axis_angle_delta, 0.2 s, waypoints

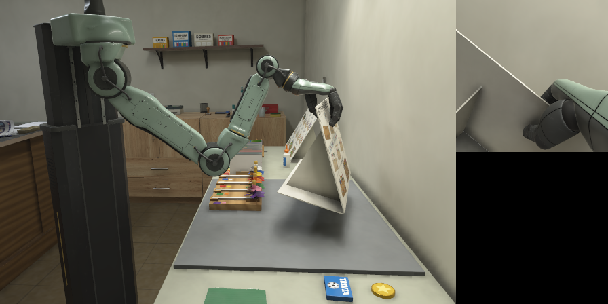R 560 485 330, 31 16 -94, 83 44 35, 0, tips 20 47 148, 27 63 151, 5 63 149, -16 61 145. Base. Camera 1105 -573 498, -67 71 -22, 73 68 -2

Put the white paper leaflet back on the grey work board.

position: -0.9 2.3 -0.3; rotation: 0.11 -0.04 0.99 3.5; thumb: 0.2 2.1 -0.9; index: -0.1 -1.5 -0.6; middle: 0.0 -0.3 -0.1; ring: 0.0 -0.3 -0.1
base: 0.0 0.0 0.0
